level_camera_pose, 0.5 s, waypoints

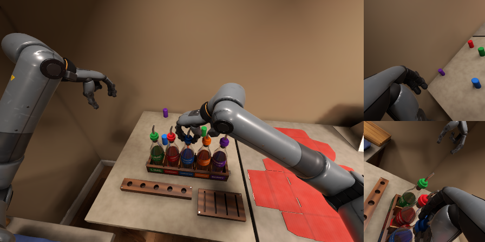R 20 389 349, -2 100 3, -88 -3 48, 23, tips 15 24 123, 25 62 124, 6 65 124, -14 43 56. L -290 281 449, 2 100 7, -37 7 -93, 64, tips 16 -6 123, 27 -87 125, 6 -87 125, -13 -40 66. Base. Head 8 41. Camera 601, 0 66 75, 100 0 0
R505597337498600503412497548023t500500500i500500500m500500500r500500500 L427570362502600507463507407064t500500500i500500500m500500500r500500500 B500500500 E500500

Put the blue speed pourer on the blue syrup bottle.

R505597338498600502412498548008t506540483i498481493m500481492 L427571363502600506463507407064 E501500
